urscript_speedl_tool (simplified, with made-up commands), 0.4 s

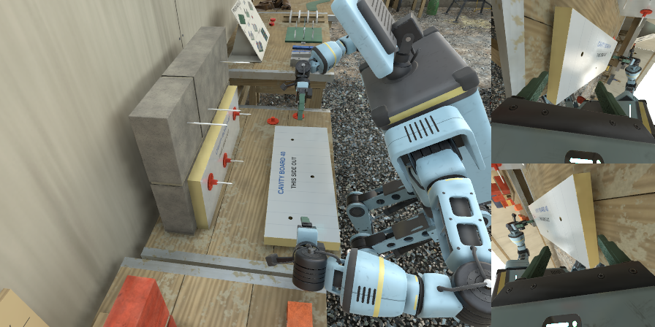R 213 742 1197, -11 57 -82, 7 82 56, 90. L 134 740 542, 10 57 82, 7 -82 56, 90. Base. Camera 862, -2 65 76, 100 4 0

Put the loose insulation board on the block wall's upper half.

right: speedl(in_tool([-0.008, 0.025, 0.047, -0.02, 0.00, 0.00]), a=5)
right: rq_move(46)
left: speedl(in_tool([-0.002, -0.028, 0.052, 0.01, -0.03, -0.01]), a=5)
left: rq_move(46)
set_base([0.000, 0.000, 0.000])
